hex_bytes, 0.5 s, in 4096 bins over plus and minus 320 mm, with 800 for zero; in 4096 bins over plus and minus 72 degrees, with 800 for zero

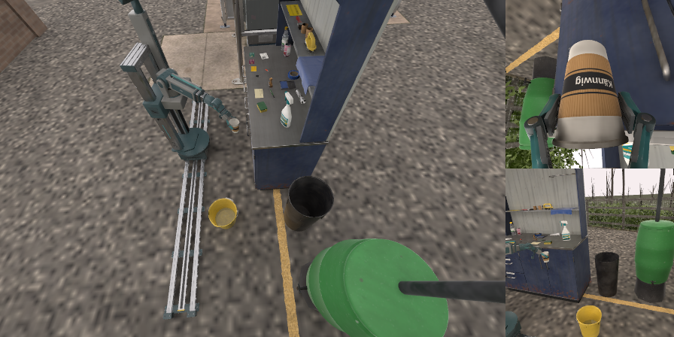R -183 1231 1160, 59 72 -35, 51 0 86, 73. Base. Camera 2069, -2 86 51, 100 2 0

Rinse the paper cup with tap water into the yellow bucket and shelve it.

74480173B800800800408800800800
